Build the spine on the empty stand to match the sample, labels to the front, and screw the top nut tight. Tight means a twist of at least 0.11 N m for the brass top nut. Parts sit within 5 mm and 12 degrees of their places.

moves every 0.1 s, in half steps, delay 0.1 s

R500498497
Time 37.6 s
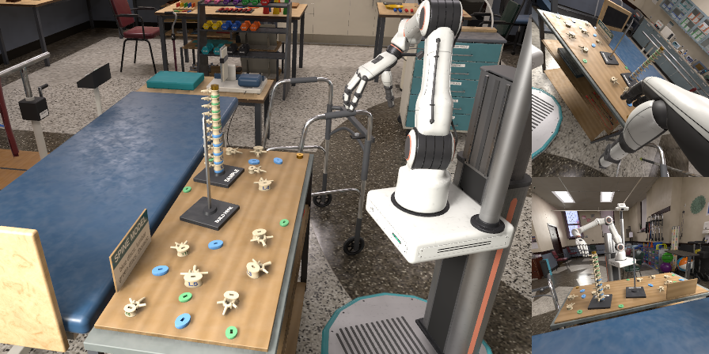C528 R600648675501600500403501476136t521485675i530648677m506649678r482650673l460647646e619555589

Ri499500500m500498500
Ri497500500m500473498r500485502l500497502
Ri494500500m501437479r501441491l502469509
R498500499i493500499m502424446r502417458l509424494
Rm503447440r503432425l510415454
Rm502479459r502471436l506448436
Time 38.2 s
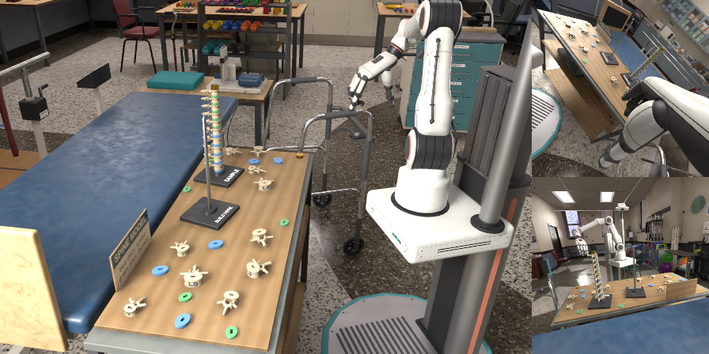C528 R600648675501600500403501476109t521484675i524647677m507582652r483586659l464606654e619555589

Rm501496485r501495468l501487452
Rm500499491l500502483
Rm500500493r501500497l501500495
Rl501500497 B501500495
Rl501500497 B505498483
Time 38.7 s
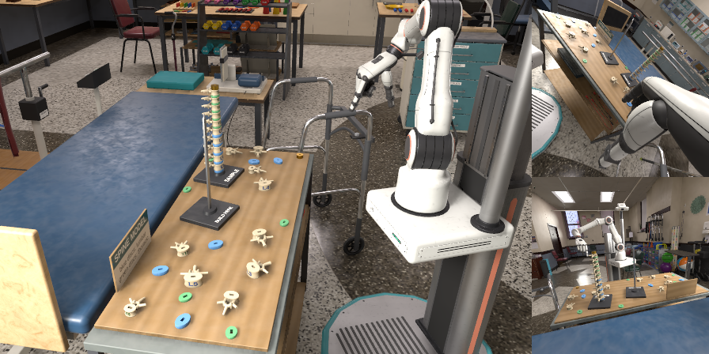C528 R600648675501600500403501476097t521484675i522643678m509562606r486557595l470554588e619555589

B510497467
Rl500501498 B514495453
B517494442
B519493434
B520492431
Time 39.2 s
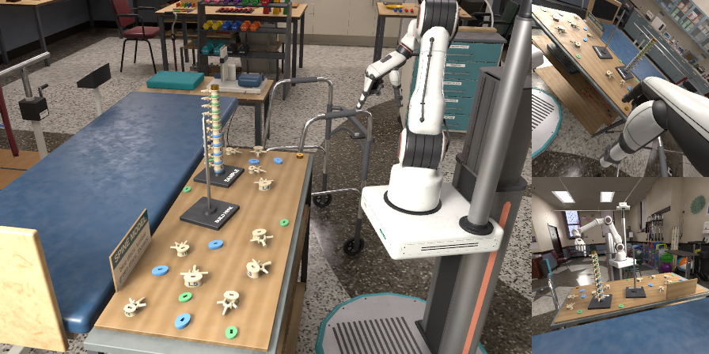C528 R609648679501600499401501490097t521484675i522643678m509562605r486557594l470555585e617555591

B520492432
B518493439
B514495451
B510497464
B505498480
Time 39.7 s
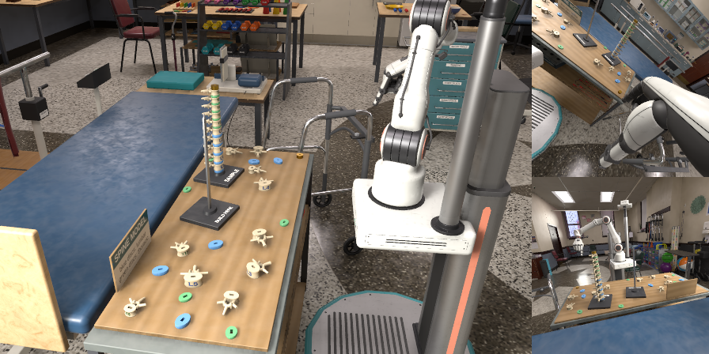C528 R627648683500600499401500514097t521484675i522643678m509562605r486557594l470555585e613555596

hold
hold
hold
hold
hold
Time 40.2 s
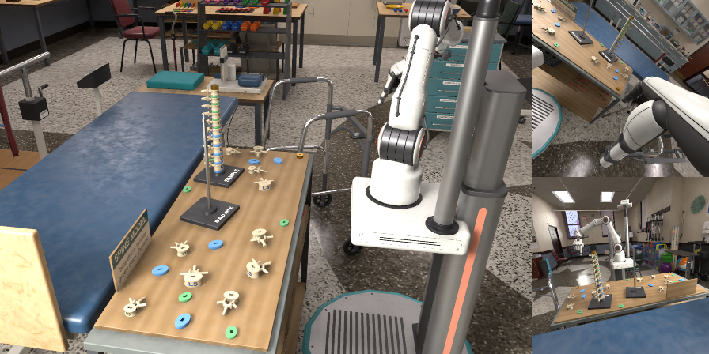C528 R629648683500600499401501516097t521484675i522643678m509562605r486557594l470555585e613555596

R498506499e500508500
R498518499e500520500
R498532499e500532500
R497542498e502540501
R497552498e500544503
R498550499e502544501
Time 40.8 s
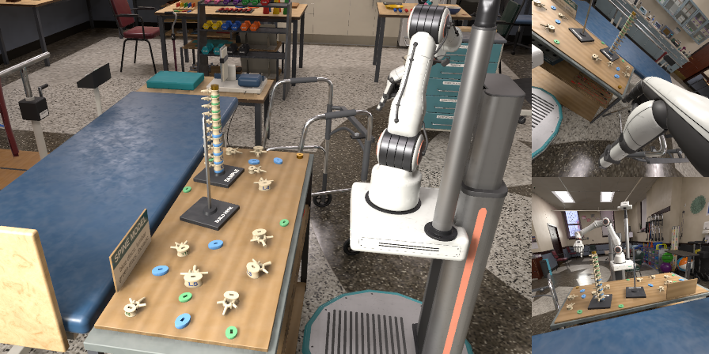C528 R629655683501600499401501516097t521484675i522643678m509562605r486557594l470555585e614561596

R498544499e502544501
R500538497e500542500
R500538497e500540500
R498538499e500540500
R497538498e500540500
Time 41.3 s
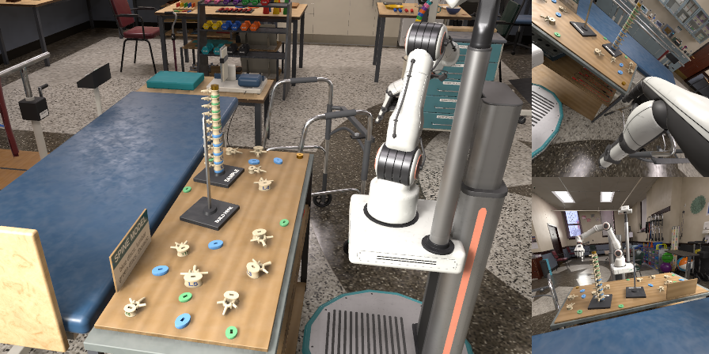C528 R629668683500600499401501516097t521484675i522643678m509562605r486557594l470555585e614575596

R497538498e500542500
R498538499e500542500
R498542499e500542500
R498540499e500542500
R498534499e498542499
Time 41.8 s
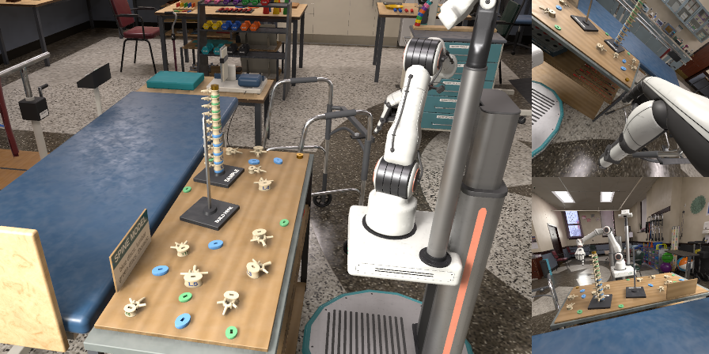C528 R629680683500600499401501516097t521484675i522643678m509562605r486557594l470555585e614586596

R498524499e498538496
hold
hold
hold
hold
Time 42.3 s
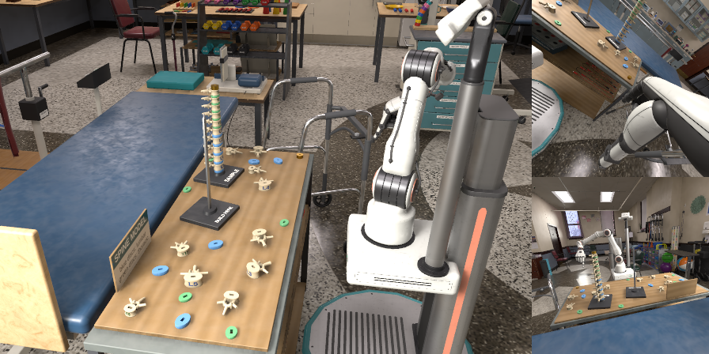C528 R629683683501600499401501516097t521484675i522643678m509562605r486557594l470555585e613591596

hold
R484502505497500500500t500502500i499500500
R466506512495498504500t500507501i500495500
R439508522489496505500t500512501i500490500
R418510531486494505500t500515501i500489500
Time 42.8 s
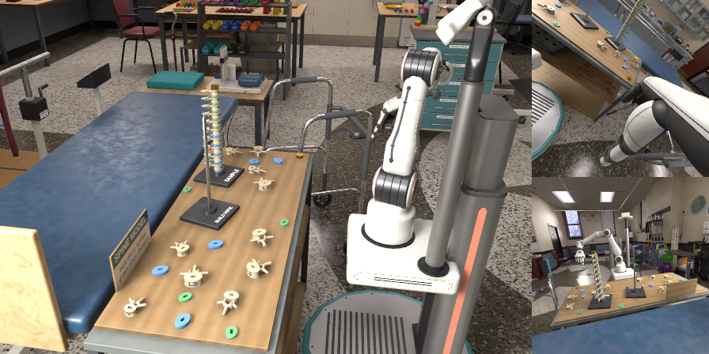C528 R626684684499600497401500516093t522488676i521641678m509562605r486557594l470555585e613591598

R398512537485494507500t500513500i500490499
R388512537485494507500t500512500i500489500
R381512537485492507500t500513500i500489500
R381512534486492505500t500513500i500487500
R383514528485494504500t500511500i500488495
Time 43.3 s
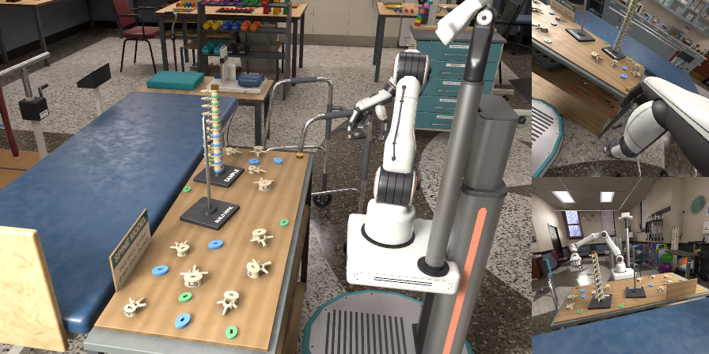C528 R599688693496598482401497510061t522509677i522622678m509562605r486557594l470555585e609596611

R379514523488494503500t500509496i500488487
R377516522489494502500t500509489i500495491
R377514519489496502500t500508485i500497491
R377516519492496501500t501502500i500500502l501500499
R378516518494496501500t501502504i503485490l501500500
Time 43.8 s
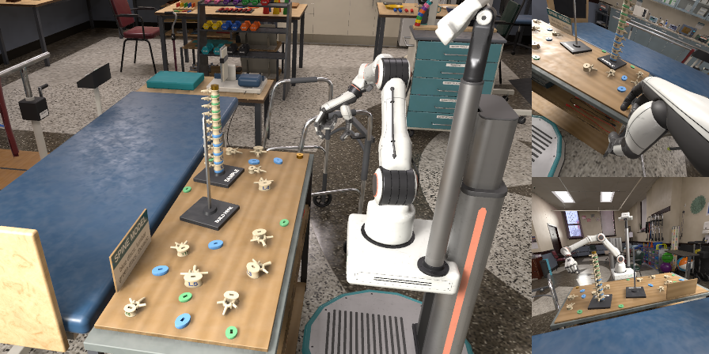C528 R566692700497595468400498504036t522527666i522606666m509562605r486557594l470555585e600604624

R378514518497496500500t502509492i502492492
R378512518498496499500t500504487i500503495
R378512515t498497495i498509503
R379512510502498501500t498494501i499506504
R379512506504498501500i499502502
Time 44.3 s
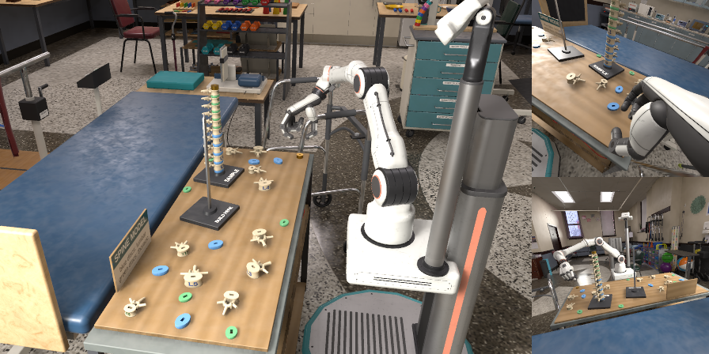C528 R533696705501593463400500500030t523531659i523603660m509562605r486557594l470555585e586615634

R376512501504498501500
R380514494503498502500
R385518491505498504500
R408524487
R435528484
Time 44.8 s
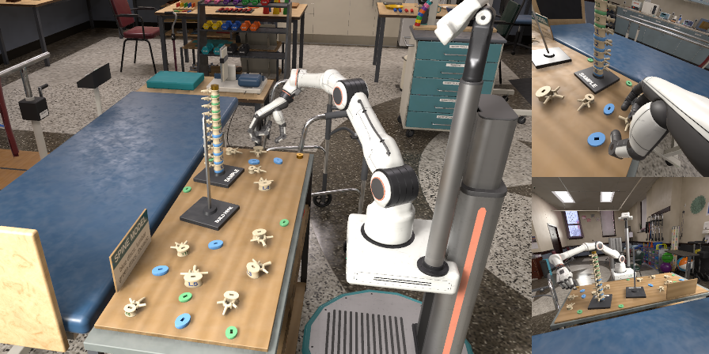C528 R498701704503593464400501496033t522528661i522605662m509562605r486557594l470555585e568627639

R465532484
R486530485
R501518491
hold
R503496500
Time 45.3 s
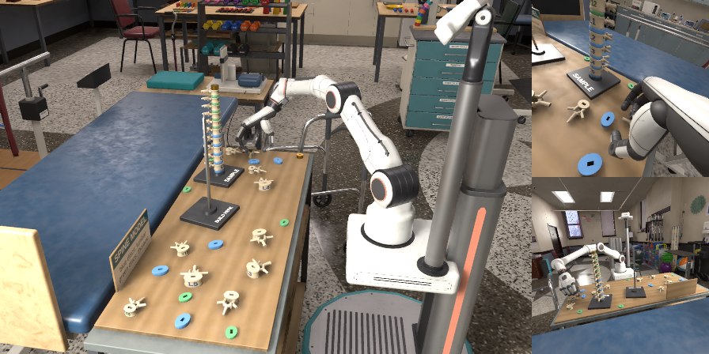C528 R491709701502594465400500496034t522528661i522605662m509562605r486557594l470555585e566628638

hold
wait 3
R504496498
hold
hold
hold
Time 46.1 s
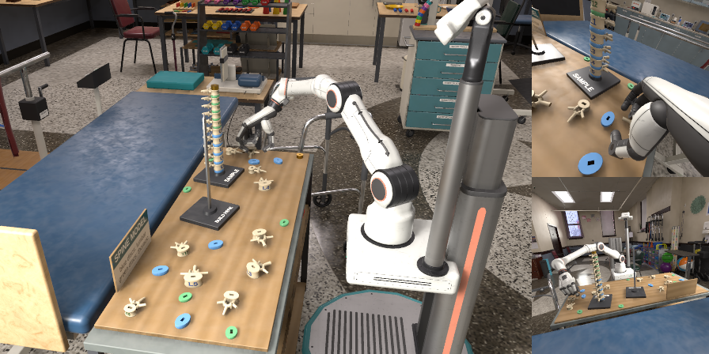C528 R491708701501594466400500497034t522528661i522605662m509562605r486557594l470555585e567627638

R498504486
R494512474
R493526462500498500500
R494536464
R496538475
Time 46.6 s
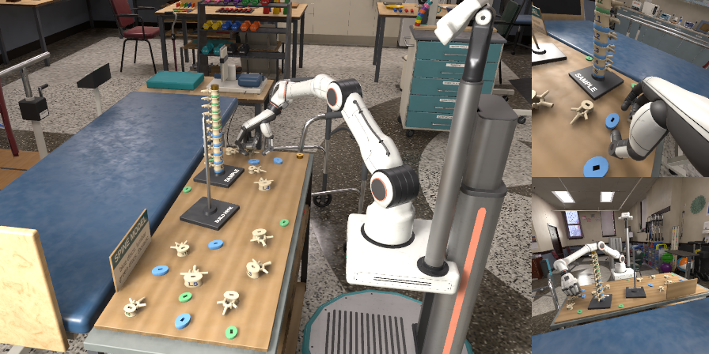C528 R490713696502594465400500496034t522528661i522605662m509562605r486557594l470555585e566624635

R499528487t501503496i501497495
R501514496t501505494i501495494
Rt501505495i501495496
R500506497i501496499
R501502498t500502499i501495500
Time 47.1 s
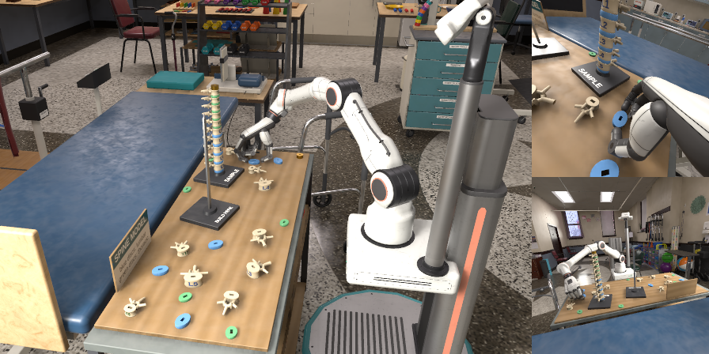C528 R489718694502594466400500496026t524533655i523599657m509562605r486557594l470555585e565624635

Rt499497503i500499500
Rt499500503i500498499m500500499r499500499l500500499
Rt499503502i500496498m500500496r500500496l500500497
Rt500504500i501495498m500500495l501500496
Rm500500495r500500496l501501496
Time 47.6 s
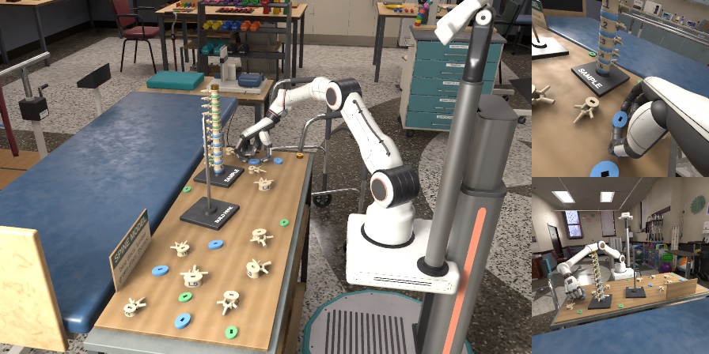C528 R489718694502594466400500496025t523533656i524597656m509562604r486557592l470555583e565624635

Rt500505498i501495499m500500496r500500496l501501496
Rm500500496r500500496l501501496
R501500498t501507497i501493499m500500496r500501496l500501497
R501496498m500500496r499501496l500501497
Rm500500496r499501496l500501497
